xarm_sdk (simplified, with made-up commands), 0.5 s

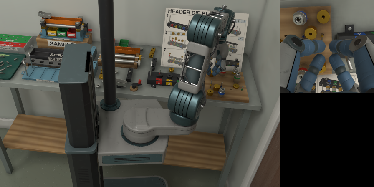R 409 289 122, -1 0 -100, -55 84 0, 17, tips 0 -18 157, 18 0 158, 0 18 158, -18 0 157. Base. Camera -25 -837 963, 7 75 -65, 100 -7 3
arm.set_servo_cartesian([409.2, 289.1, 122.1, 179.7, -0.5, -146.9])
arm.set_gripper_position(88)
arm.move_thumb(0.0, -17.8, 157.3)
arm.move_index(17.7, 0.0, 157.5)
arm.move_middle(0.0, 17.8, 157.6)
arm.move_ring(-18.3, 0.0, 157.4)
base.move(0.0, 0.0, 0.0)

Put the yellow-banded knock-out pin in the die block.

arm.set_servo_cartesian([422.7, 290.9, 100.9, 179.9, -0.1, -147.4])
arm.move_thumb(0.0, -17.3, 157.4)
arm.move_index(17.6, 0.0, 157.5)
arm.move_middle(0.0, 17.7, 157.6)
arm.move_ring(-18.9, 0.0, 157.8)
base.move(0.1, 0.0, 0.0)
